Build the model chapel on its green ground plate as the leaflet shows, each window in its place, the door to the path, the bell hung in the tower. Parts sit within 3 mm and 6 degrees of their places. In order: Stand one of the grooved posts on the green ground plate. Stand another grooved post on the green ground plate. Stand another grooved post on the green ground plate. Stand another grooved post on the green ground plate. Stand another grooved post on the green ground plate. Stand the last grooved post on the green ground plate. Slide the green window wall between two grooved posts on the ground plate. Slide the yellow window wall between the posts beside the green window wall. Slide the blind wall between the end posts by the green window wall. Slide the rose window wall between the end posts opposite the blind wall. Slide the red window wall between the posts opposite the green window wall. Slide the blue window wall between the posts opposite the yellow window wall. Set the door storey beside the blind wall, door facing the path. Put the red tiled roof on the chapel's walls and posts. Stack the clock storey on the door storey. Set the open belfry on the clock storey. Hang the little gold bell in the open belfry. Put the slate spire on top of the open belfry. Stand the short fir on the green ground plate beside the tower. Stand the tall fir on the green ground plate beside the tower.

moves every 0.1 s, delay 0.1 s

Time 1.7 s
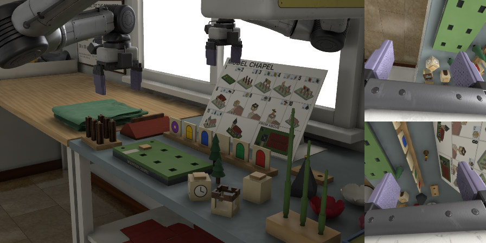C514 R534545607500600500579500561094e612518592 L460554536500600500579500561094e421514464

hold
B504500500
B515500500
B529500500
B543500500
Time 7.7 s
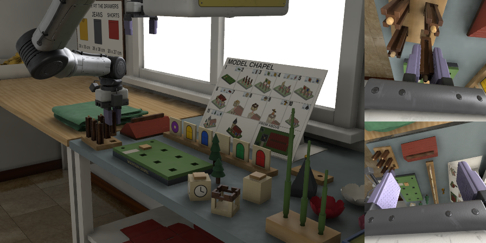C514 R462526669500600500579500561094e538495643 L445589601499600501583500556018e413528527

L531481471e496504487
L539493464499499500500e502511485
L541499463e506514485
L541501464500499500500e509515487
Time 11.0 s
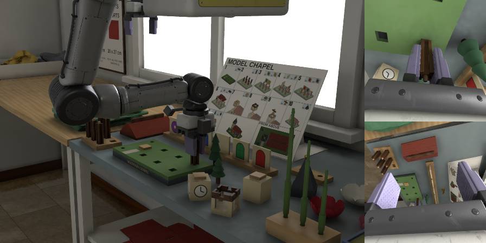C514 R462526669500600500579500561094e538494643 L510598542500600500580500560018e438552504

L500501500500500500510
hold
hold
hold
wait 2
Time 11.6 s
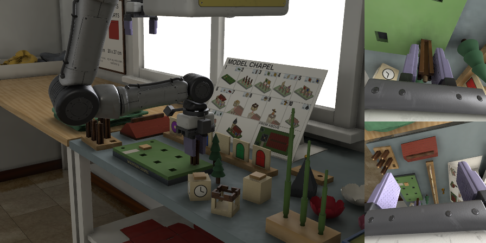C514 R462526669500600500579500561094e538494643 L510599542500600500580500560028e438552504

hold
hold
L500489500500500500503
L499476500
L497463503
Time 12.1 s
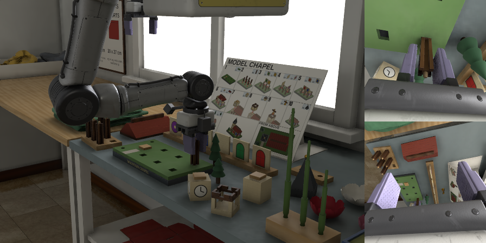C514 R462526669500600500579500561094e538494643 L510594542500600500580500560031e438552505

L493458506e494494512
L478469516e483490513
L463487527e472486510
L454498532500501500500e468483507
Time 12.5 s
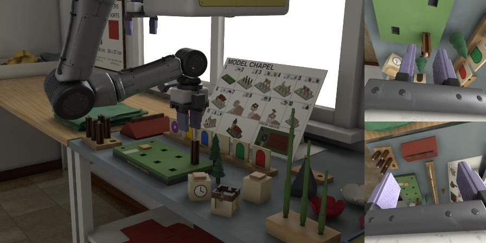C514 R463526669500600500579500561094e538495643 L502581548500600500580500560031e431548509

L454500533e468481505
L455501533500501500500
L454501532500502500500
L454501532
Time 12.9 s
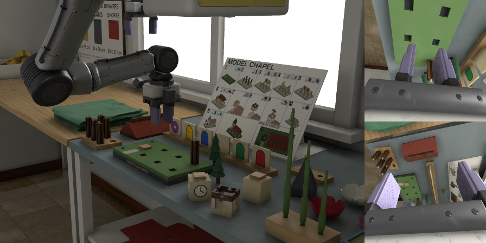C514 R463526669500600500579500561094e538494643 L484582561500600500581500559031e421542511

L454500532500501500500
L455500533500501500500e479481508
L455501533
L454501533501502500500
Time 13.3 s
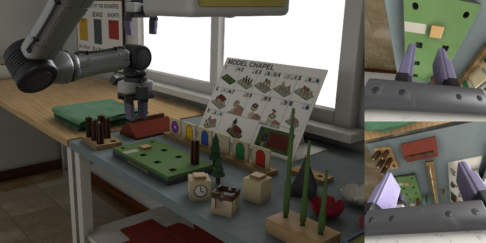C514 R463526669500600500579500561094e538494643 L465582574500600500582500557031e411534513

L454501532
L455501532500501501500
L456501532500501501500
L463505527e495488512
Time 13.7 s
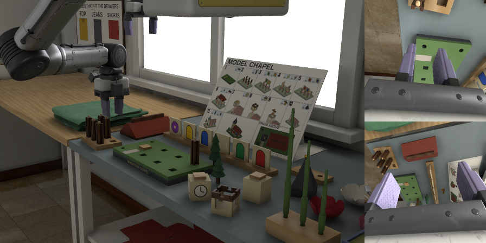C514 R462526669500600500579500561094e538494643 L443582590500600500584500555031e406527518

L471511520
L484514511500500500500
L495513504
L500509500
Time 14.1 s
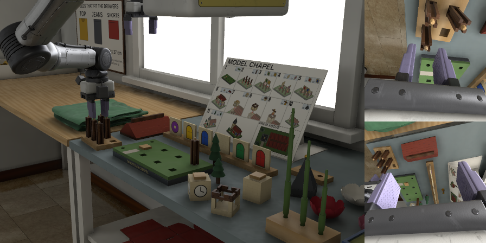C514 R462526669500600500579500561094e538494643 L434587596500600500584500555031e406525521

hold
hold
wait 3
L501500499
hold
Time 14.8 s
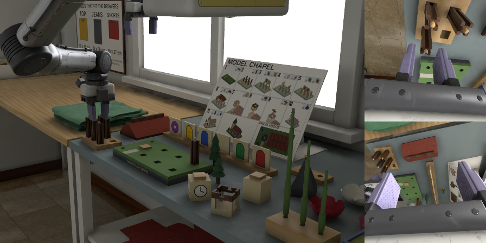C514 R462526669500600500579500561094e538494643 L434588596500600500584500555031e406526521

hold
hold
L500508501
L500517501
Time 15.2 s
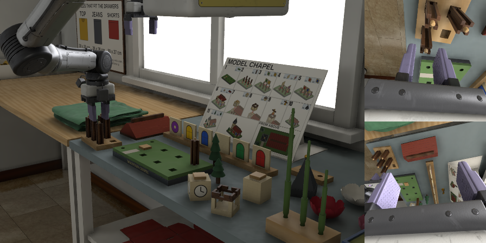C514 R462526669500600500579500561094e538494643 L435589595500600500584500555031e407526521

L501523501
L500525500
L500522500
L500515500
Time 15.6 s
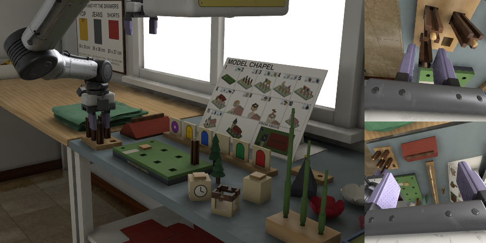C514 R462526669500600500579500561094e538494643 L435599596500600500584500555031e411530521

L500507500
hold
hold
hold
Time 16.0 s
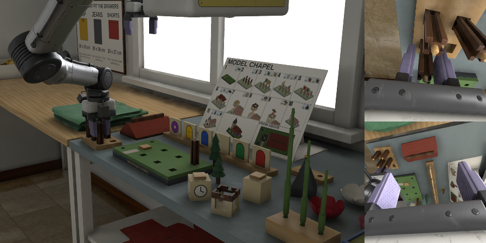C514 R462526669500600500579500561094e538494643 L435601596500600500584500555031e412530521

L500500500500500500469
hold
hold
hold
hold
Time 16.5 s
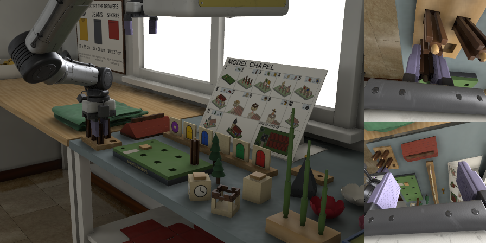C514 R462526669500600500579500561094e538494643 L435601596500600500584500555018e411530521

hold
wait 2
L500491500
L500480500
L502468498e486488497
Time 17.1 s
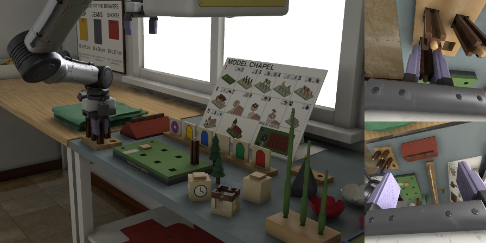C514 R463526669500600500579500561094e538494643 L435599596500600500584500555018e411530521

L506462493
L517469481500499500500
L528481469
L536493462
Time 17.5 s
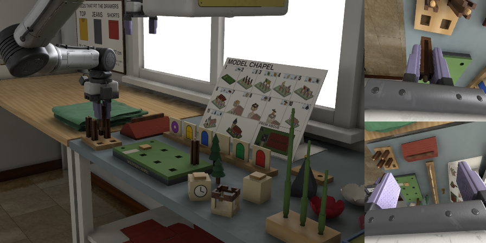C514 R462526669500600500579500561094e538494643 L441585588500600501583500556018e405527516

L538499460499499499500
L537501460e504511482
L537501460500499500500e505511484
L537501461500498500500
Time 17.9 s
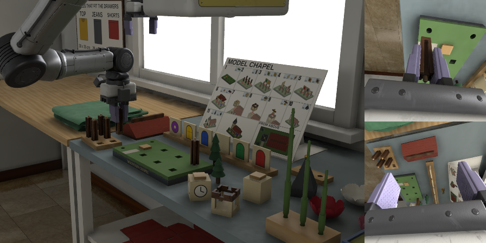C514 R462526669500600500579500561094e538494643 L458584571500600501582500557018e406532508

L537501461
L537501460499499500500
L536501461
L537501461500499500500e515514486
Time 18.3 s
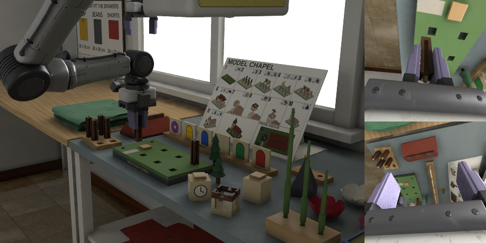C514 R462526669500600500579500561094e538494643 L473585554500600500581500558018e412539500

L537501460500498500500e517514487
L537501460
L536502462
L530506468
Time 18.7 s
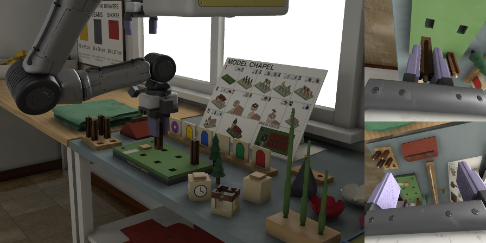C514 R462526669500600500579500561094e538494643 L489585537500600500580500560018e420545494

L522511476
L512514486499499500500e508505493
L505513495
L501508500
